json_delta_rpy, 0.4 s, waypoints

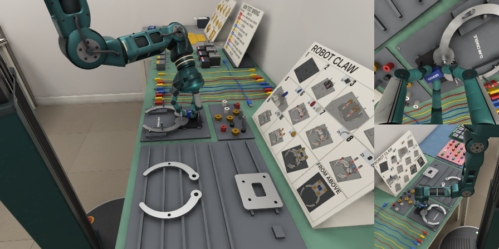R 364 -46 44, 2 0 -100, -1 100 0, 25, tips 0 -20 151, 19 11 152, -17 10 152. Base. Camera 17 -581 446, 43 69 -58, 84 -54 -2

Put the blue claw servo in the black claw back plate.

{"arm": {"position": {"x": 1.2, "y": -0.2, "z": 4.8}, "rotation": {"roll": 0.2, "pitch": 0.2, "yaw": 0.2}, "grip": 0.27, "thumb": {"thumb_x": 0.0, "thumb_y": -9.5, "thumb_z": 1.2}, "index": {"index_x": 3.4, "index_y": 2.2, "index_z": 0.0}, "middle": {"middle_x": -9.0, "middle_y": 4.5, "middle_z": 0.5}}}
